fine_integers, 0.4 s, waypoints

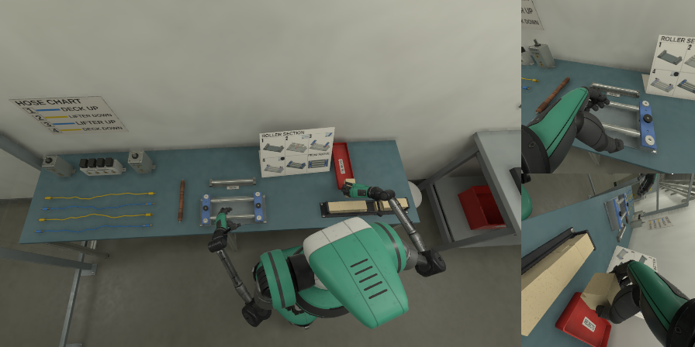R 354 -338 141, 57 -11 -82, 18 98 0, 44, tips 15 16 124, 21 75 126, 4 75 125, -12 74 121, -28 71 109. L 352 307 191, 18 -58 -79, -95 -31 1, 76, tips 15 -1 125, 21 -92 126, 4 -93 125, -12 -93 122, -28 -94 107. Base. Camera -20 280 1511, 40 -11 -91, -26 -97 1
35438,-33844,14061,2279,25194,-769,4436,1530,1556,12445,2125,7521,12551,424,7463,12510,-1231,7406,12133,-2778,7082,10940,35196,30707,19126,21495,-15589,7298,7625,1517,-135,12472,2093,-9243,12556,407,-9277,12530,-1245,-9295,12157,-2811,-9407,10746,0,0,0

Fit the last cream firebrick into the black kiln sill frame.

33343,-36256,14102,6348,24705,-2042,2930,1526,4235,11839,2111,6123,12251,413,6659,12306,-1215,7073,12061,-2770,7068,10938,35180,30708,19133,21498,-15591,7302,7640,1523,-171,12491,2091,-9262,12554,404,-9259,12529,-1249,-9259,12157,-2809,-9401,10765,-4,-20,0
